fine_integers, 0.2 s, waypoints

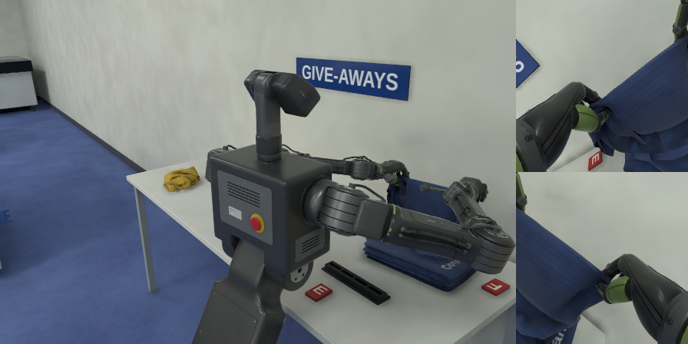R 679 -244 251, 60 9 -80, 79 12 60, 0, tips 19 49 120, 20 64 127, 4 60 126, -13 54 122, -28 55 109. L 680 -14 248, 58 -13 -80, -79 15 -59, 0, tips 19 -46 121, 20 -64 127, 5 -60 126, -13 -53 122, -28 -55 109. Base. Camera -666 -729 828, 63 70 -34, 74 -68 -3
67850,-24372,25076,17223,20019,6688,0,1909,4871,12021,1979,6404,12669,446,6025,12564,-1255,5432,12195,-2780,5493,10949,67997,-1367,24785,-16886,20635,-6954,41,1880,-4644,12081,2022,-6393,12663,473,-5977,12599,-1260,-5309,12176,-2803,-5487,10915,0,0,0

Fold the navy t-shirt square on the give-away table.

64581,-24260,22889,17387,20126,6561,0,2116,7942,10000,1977,3360,11349,446,4625,11864,-1215,5382,12194,-2773,5488,10950,64646,-1252,22695,-16999,20810,-6801,0,2166,-7860,9943,1974,-3375,11318,493,-4578,11893,-1246,-5301,12133,-2794,-5533,10917,25,-58,3
